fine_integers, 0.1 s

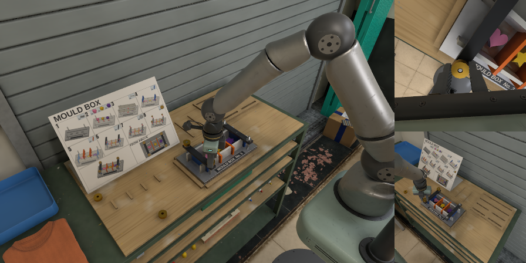R 464 241 106, 0 0 -100, 64 -77 0, 27. Camera -15 710 807, 59 -49 -64, -65 -76 0
46434,24134,10608,-29551,-10608,-21,2721

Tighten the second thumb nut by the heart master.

46435,24132,10638,-31257,-3008,-28,2124
